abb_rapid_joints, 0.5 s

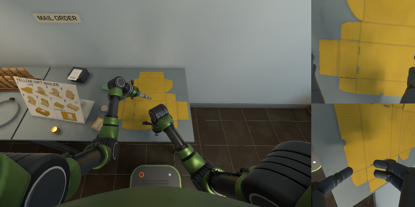R joints -34 -2 104 9 -110 38, 429 -10 102, 47 1 -88, 88 -4 47, 40, tips 0 -29 129, 12 28 130, -12 28 130. L joints -1 15 84 39 -88 88, 602 143 119, 21 1 -98, -2 -100 -1, 126, tips 0 103 127, 12 -102 129, -12 -102 129. Torso joints 715. Base. Head 0 60. Camera 100 0 924, 50 0 -87, 0 -100 0
T_ROB_R: MoveAbsJ [-34.1,-2.1,103.7,8.6,-110.1,37.9], vmax, fine, tool0;
T_ROB_R: g_MoveTo 40.1;
T_ROB_R: Set_thumb [0.0,-28.9,129.1];
T_ROB_R: Set_index [11.5,28.3,130.4];
T_ROB_R: Set_middle [-11.5,28.3,130.4];
T_ROB_L: MoveAbsJ [-1.1,14.6,84.3,39.2,-87.5,87.9], vmax, fine, tool0;
T_ROB_L: g_MoveTo 126.1;
T_ROB_L: Set_thumb [0.0,102.6,127.3];
T_ROB_L: Set_index [11.5,-101.5,129.4];
T_ROB_L: Set_middle [-11.5,-101.6,129.1];
Set_torso [715.5];
Set_base [0.0,0.0,0.0];
Set_head [-0.1,60.0];

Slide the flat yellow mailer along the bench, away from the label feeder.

T_ROB_R: MoveAbsJ [-34.6,-2.9,98.0,7.7,-104.2,36.9], vmax, fine, tool0;
T_ROB_R: g_MoveTo 40.4;
T_ROB_R: Set_thumb [0.0,-29.1,129.2];
T_ROB_R: Set_index [11.5,28.4,130.4];
T_ROB_R: Set_middle [-11.5,28.4,130.4];
T_ROB_L: MoveAbsJ [-1.4,14.8,74.8,39.8,-80.3,82.2], vmax, fine, tool0;
T_ROB_L: Set_thumb [0.0,103.2,127.1];
T_ROB_L: Set_index [11.5,-102.1,128.9];
T_ROB_L: Set_middle [-11.5,-101.9,128.7];
